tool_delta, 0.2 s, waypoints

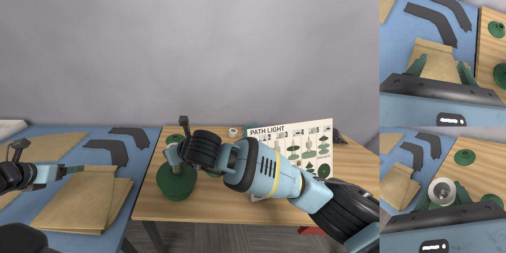R -60 338 336, -44 65 63, 82 -1 58, 55. L -440 385 292, 1 71 70, 100 -1 0, 75. Base. Head 14 34. Camera 1352, 0 57 82, 100 0 0

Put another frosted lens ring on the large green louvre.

R495500504500500500496 L500500500500500500500
